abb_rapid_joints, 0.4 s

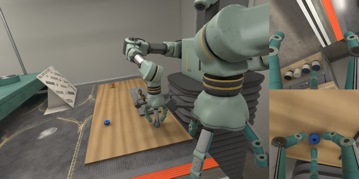R joints 103 -6 -107 102 -104 82 5, 362 114 39, 0 0 -100, -25 -97 0, 45, tips 0 -31 147, 26 15 147, -26 15 147. L joints -3 112 7 115 -101 100 -95, 345 463 175, 0 0 -100, 0 -100 0, 142, tips 0 82 147, 71 -41 147, -71 -41 147. Torso joints 325. Base. Camera 530 668 436, -14 -92 -36, -98 19 -12
T_ROB_R: MoveAbsJ [102.7,-5.9,-107.2,101.7,-104.5,82.4,4.9], vmax, fine, tool0;
T_ROB_R: g_MoveTo 45.0;
T_ROB_R: Set_thumb [0.0,-30.5,146.8];
T_ROB_R: Set_index [26.4,15.4,146.8];
T_ROB_R: Set_middle [-26.3,15.3,146.8];
T_ROB_L: MoveAbsJ [-3.5,111.6,6.7,115.0,-100.5,100.5,-95.2], vmax, fine, tool0;
T_ROB_L: g_MoveTo 142.1;
T_ROB_L: Set_thumb [0.0,82.0,146.6];
T_ROB_L: Set_index [71.1,-41.1,146.5];
T_ROB_L: Set_middle [-71.1,-41.1,146.5];
Set_torso [324.8];
Set_base [0.0,0.0,0.0];

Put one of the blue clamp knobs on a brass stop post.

T_ROB_R: MoveAbsJ [101.3,-6.1,-108.2,101.6,-105.7,81.4,5.8], vmax, fine, tool0;
T_ROB_R: g_MoveTo 32.3;
T_ROB_R: Set_thumb [0.0,-22.7,146.9];
T_ROB_R: Set_index [20.2,11.8,146.8];
T_ROB_R: Set_middle [-20.1,11.6,146.8];
Set_base [0.1,0.0,0.0];
